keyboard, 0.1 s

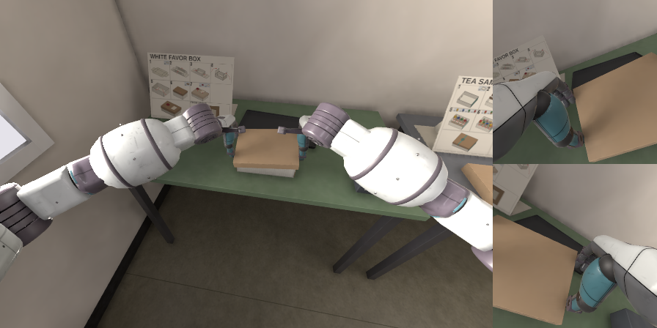R 198 489 545, 3 99 16, 22 -16 96, 70, tips 17 13 152, 28 104 155, 6 105 154. L -48 507 580, 20 97 14, -3 15 -99, 70, tips 17 -14 153, 27 -104 155, 6 -105 154. Base. Head 0 47. Camera 1385, 0 73 68, 100 0 0

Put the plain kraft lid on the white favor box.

R> d2 f6 w1 j1 z2 L> d2 r1 j1 z2
